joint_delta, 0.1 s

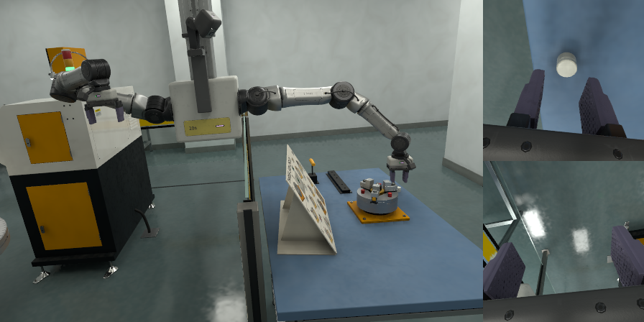R joints 145 66 -119 123 -61 98 -126, 364 -324 463, 0 0 -100, 0 -100 0, 94. L joints 37 94 -97 56 136 -47 -66, 156 838 57, 0 0 -100, -15 -99 0, 40. Torso joints 403. Base. Camera 1522 202 628, -95 -4 -30, -2 100 -9

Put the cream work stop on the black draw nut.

L491470489475522513490500 B500500500
